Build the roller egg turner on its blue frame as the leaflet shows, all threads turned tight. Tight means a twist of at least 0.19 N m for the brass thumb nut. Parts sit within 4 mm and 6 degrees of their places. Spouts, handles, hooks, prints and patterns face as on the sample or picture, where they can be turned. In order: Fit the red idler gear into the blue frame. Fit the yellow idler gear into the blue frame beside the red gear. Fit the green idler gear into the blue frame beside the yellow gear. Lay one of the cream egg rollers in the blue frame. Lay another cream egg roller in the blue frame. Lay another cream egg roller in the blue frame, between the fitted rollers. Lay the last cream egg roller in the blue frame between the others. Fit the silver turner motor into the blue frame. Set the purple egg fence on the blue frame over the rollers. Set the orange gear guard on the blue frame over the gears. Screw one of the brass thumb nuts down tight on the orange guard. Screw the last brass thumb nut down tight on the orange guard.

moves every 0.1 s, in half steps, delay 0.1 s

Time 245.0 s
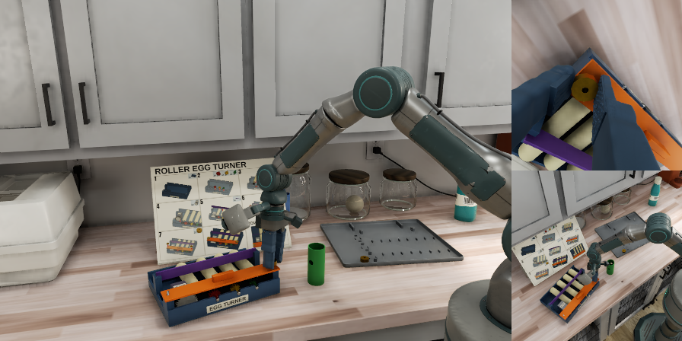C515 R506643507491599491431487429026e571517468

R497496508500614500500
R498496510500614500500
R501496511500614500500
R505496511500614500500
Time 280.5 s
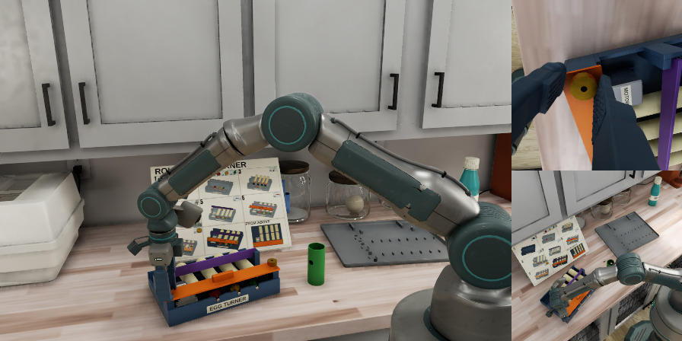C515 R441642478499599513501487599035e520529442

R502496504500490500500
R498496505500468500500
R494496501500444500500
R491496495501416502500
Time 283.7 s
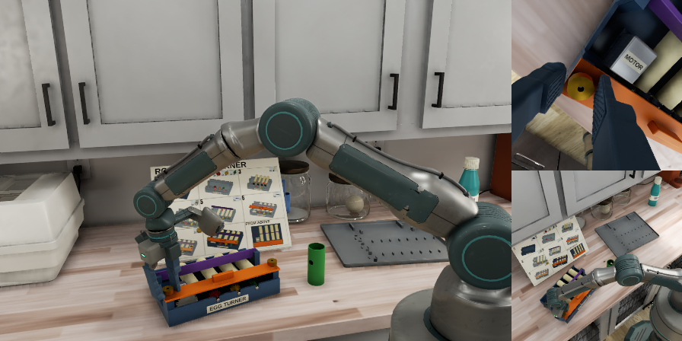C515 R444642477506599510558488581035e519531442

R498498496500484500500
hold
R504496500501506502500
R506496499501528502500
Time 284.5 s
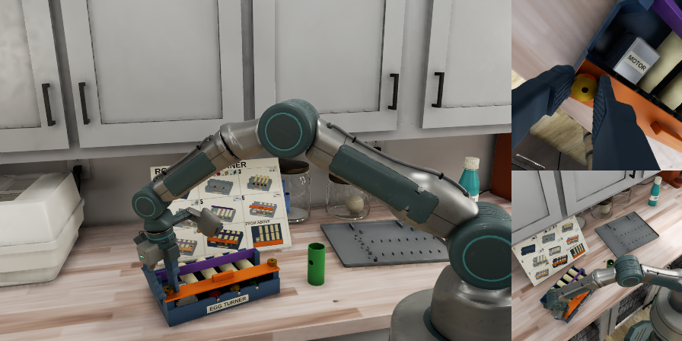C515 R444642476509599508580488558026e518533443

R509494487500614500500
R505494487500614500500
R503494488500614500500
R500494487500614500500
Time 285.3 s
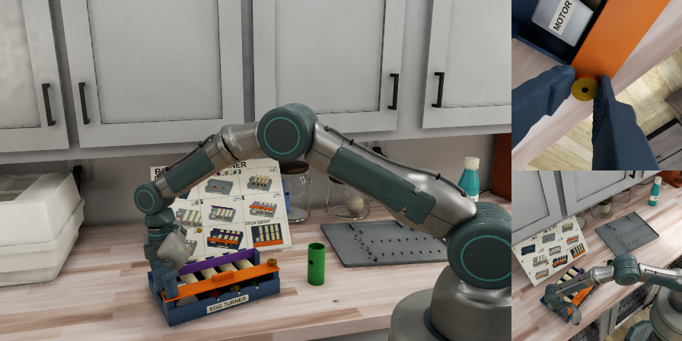C515 R443643471507599490553488416026e519534446

R490494498500614500500
R491494500500614500500
R490494503500614500500
R492494506500614500500
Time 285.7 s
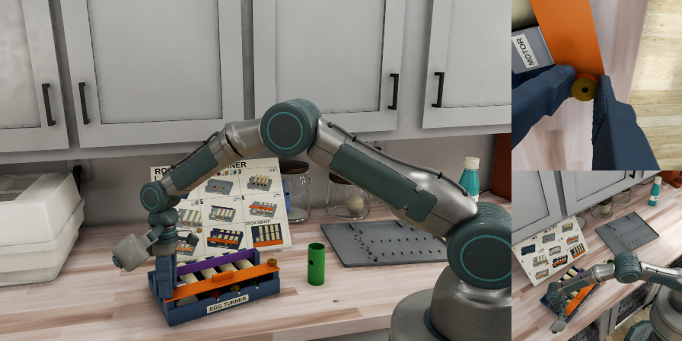C515 R440643470497599488476488404026e520531446

R493494508501616502500
R495494512501614502500
R497494512500614500500
R500494513500614500500
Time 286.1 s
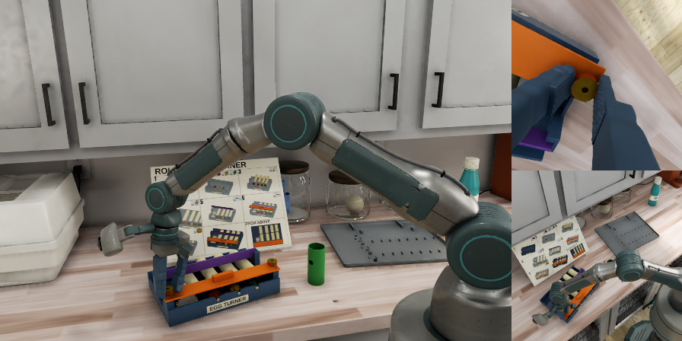C515 R438642472489599493418487444026e522528446

R503494514500614500500
R504494513502614499500
R509494514502614499500
R511494513502612499500
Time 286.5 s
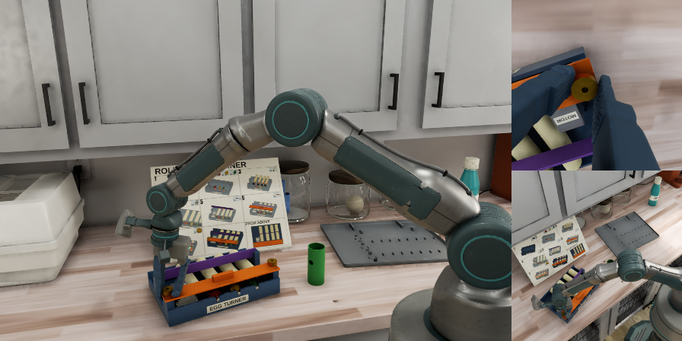C515 R438642475487599504406487531026e522527443

R512494512500612500500
R515494508500614500500
R517494507500612500500
R515494504500596500500
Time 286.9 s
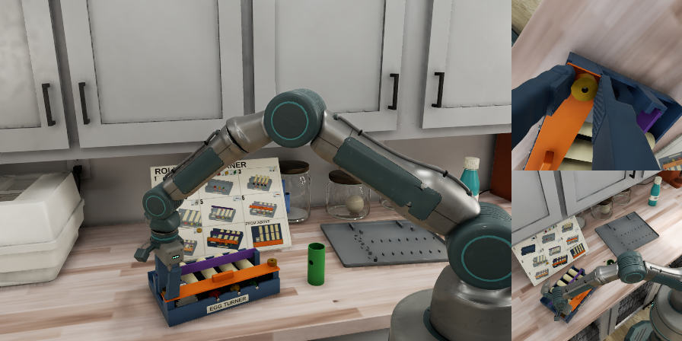C515 R439643477493599511457487590026e521527442

R514494502500576500500
R510494502500546500500
hold
hold
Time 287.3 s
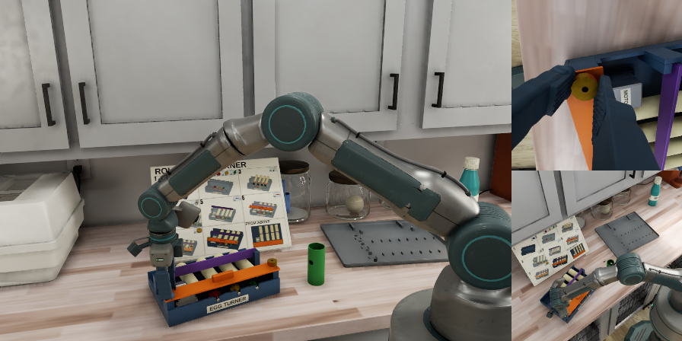C515 R441643477499599513498487599026e520529442

hold
R503494501500504500510
hold
hold
hold
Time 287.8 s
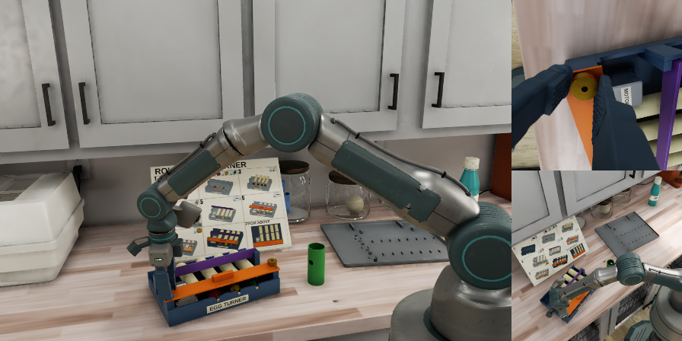C515 R441642478499599513500487599036e520529442

R503494496
R502484499
R505466502
R507444501
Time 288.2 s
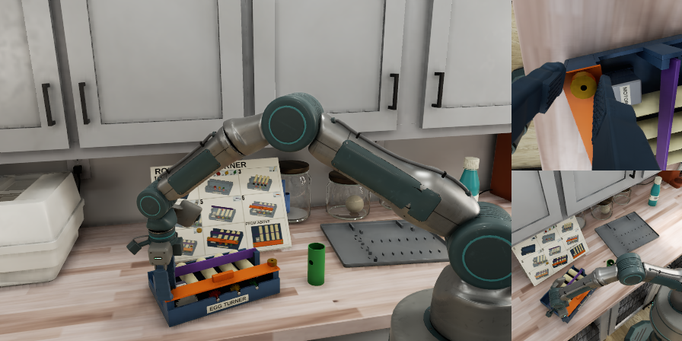C515 R441640478499599513501487599036e521528442

R521428492
R540422483
R566430472
R587444464
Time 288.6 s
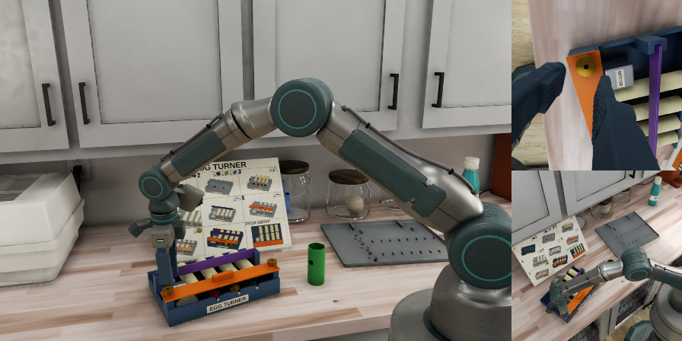C515 R446627476499599513501487599036e529515438

R591458462500500500524
R580468468
R559476476
R539484483
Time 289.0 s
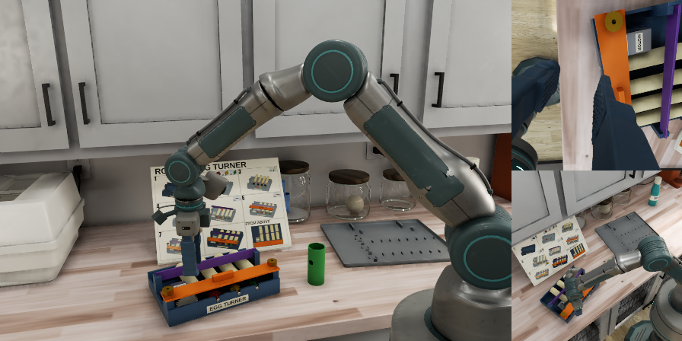C515 R463619469498599513501487599060e541502433

R522490491
hold
R506496499
hold
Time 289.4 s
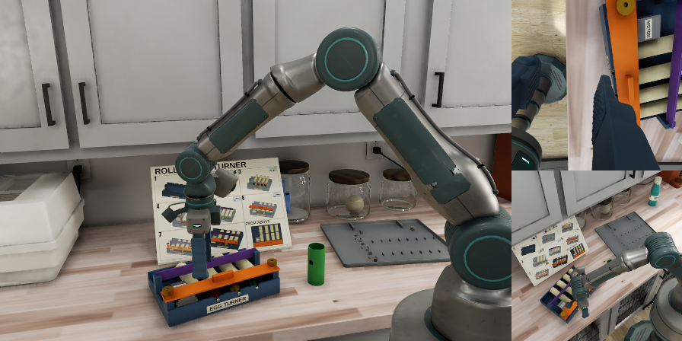C515 R466617467499599513501487599060e543501433

hold
hold
hold
hold
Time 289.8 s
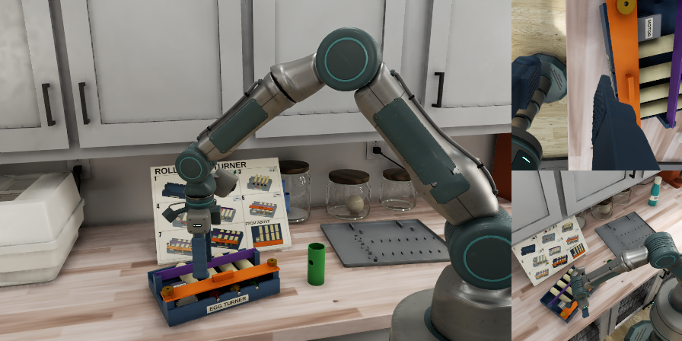C515 R466617467499599513501487599060e543501433

hold
hold
hold
hold
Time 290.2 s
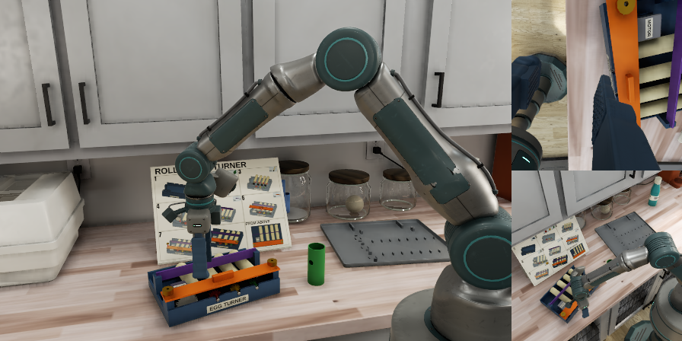C515 R466617467499599513501487599060e543501433

done
